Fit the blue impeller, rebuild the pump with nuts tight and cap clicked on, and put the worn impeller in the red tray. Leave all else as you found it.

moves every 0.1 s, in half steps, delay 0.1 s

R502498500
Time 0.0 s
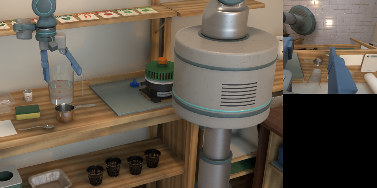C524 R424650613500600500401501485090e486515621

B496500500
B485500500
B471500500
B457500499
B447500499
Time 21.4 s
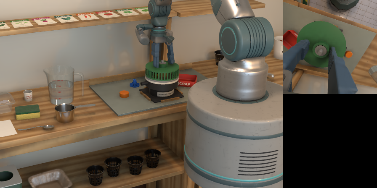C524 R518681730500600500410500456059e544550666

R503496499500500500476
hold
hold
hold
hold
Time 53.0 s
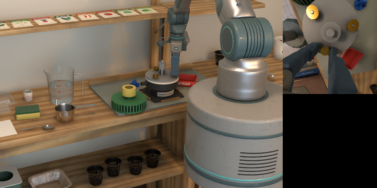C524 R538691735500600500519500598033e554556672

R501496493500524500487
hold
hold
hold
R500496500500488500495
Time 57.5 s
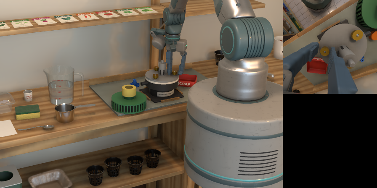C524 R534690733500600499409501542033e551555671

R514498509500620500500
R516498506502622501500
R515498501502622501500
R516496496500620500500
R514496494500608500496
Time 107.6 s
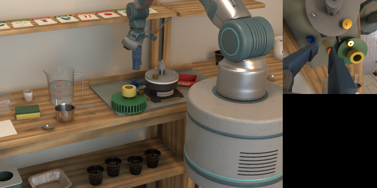C524 R496684730500600500482500402033e531559665

R519498493498586501500
R521496493498588501500
R523496495500588500500
R522496494500586500500
R521498493500586500500
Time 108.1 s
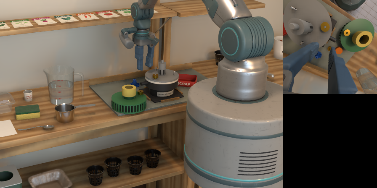C524 R501684729500600500417500445033e534557665

R519498495500586500500
R519498494500586500500
R522496494500586500500
R522496493500588500500
R521496493500588500500
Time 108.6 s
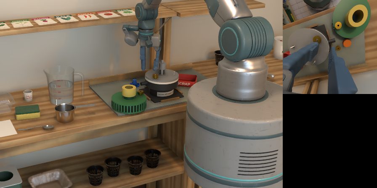C524 R505684727500600500402500520033e536555665

R519498494500586500500
R520498495500586500500
R520498494500586500500
R521496493500586500500
R522496494500586500500
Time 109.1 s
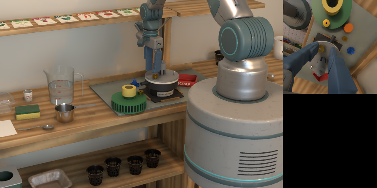C524 R510684726500600500440500580033e539553665

R522496493500588500500
R521498495500588500500
R519498493500586500500
R520498494500586500500
R519496493500584500500
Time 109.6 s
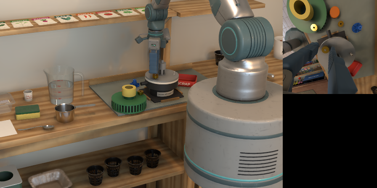C524 R515684725500600500523500597033e541551665

R519496494500578500500
R515496495500562500500
R512498497500542500500
R507498496500522500500
R504498499500508500500
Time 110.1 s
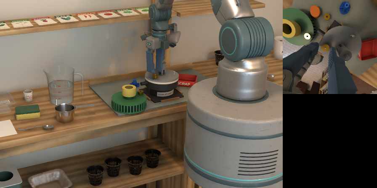C524 R519684724500600500571500570033e543549665

R501496499
hold
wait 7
R503498500
hold
R503498497
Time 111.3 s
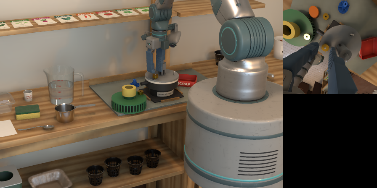C524 R519684724500600500572500569033e543549665

hold
R501498499
R503508500
R504518499500502500500
R504522499
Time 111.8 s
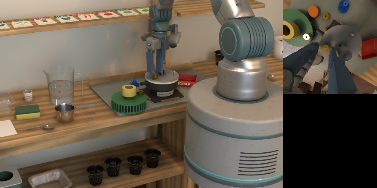C524 R519685724500600500572500569033e543550665

R503520500
R501514499
R501508499
R501506499
R501506499
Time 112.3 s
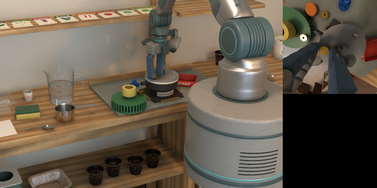C524 R519690724500600500573500568033e542553667

R501504496
R500504494499500501500
R498504493
R498504493499500501484
R498504493
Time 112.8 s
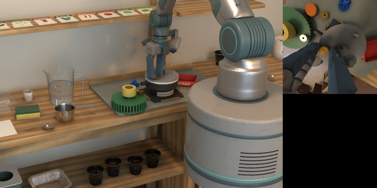C524 R519690724500600500573500568033e542553667

hold
hold
hold
hold
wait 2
R501502501500454500500
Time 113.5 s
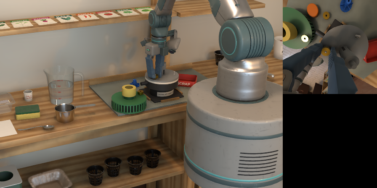C524 R518691724499600500573501569023e542553667

R497502503501408499500
R494502502502388499500
R494502501500386500500
R494502500500386500500
R494502497500386500500
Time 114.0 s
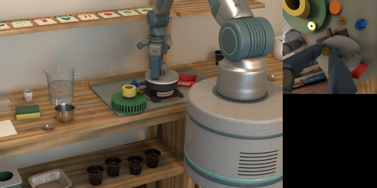C524 R516691724500600500519500598023e541554667

R495502493500386500500
R496502492500384500500
R497502489500384500500
R499502489500386500500
R501502487500386500500
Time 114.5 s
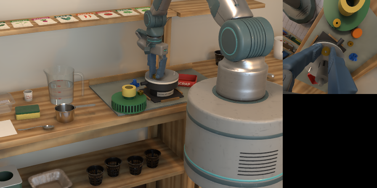C524 R514691723500600500419500558023e539554666

R503502488500392500500
R504502491500430500500
hold
hold
hold
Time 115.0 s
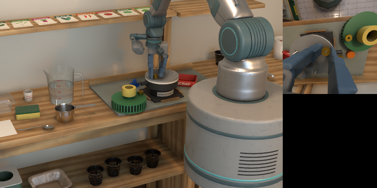C524 R513691721500600500400500491023e539553666

R502498498
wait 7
R502496498500500500510
hold
hold
hold
R502498500500510500500
R502498504500550500500
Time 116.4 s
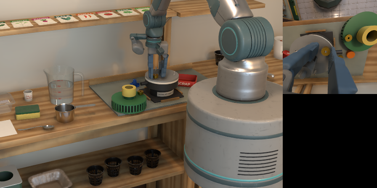C524 R513690721500600500400500491033e539553665

R501500508500590500500
R505500512500610500500
R509498510500612500500
R511496510500612500500
R513496507500614500500
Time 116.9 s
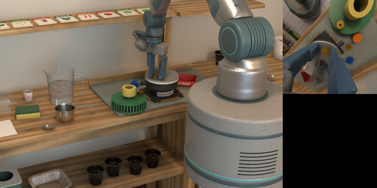C524 R513691724500600499421501561033e539555667

R515498505500614500500
R515498501500612500500
R515496498500612500500
R516496495500614500500
R521498493500614500500
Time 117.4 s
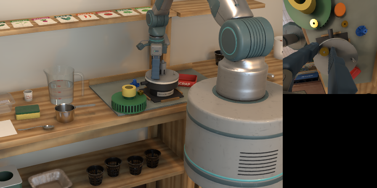C524 R516691725500600499512501599033e541555667

R519498494501602502496
R507498491501562502500
R501498492500522500485
hold
hold
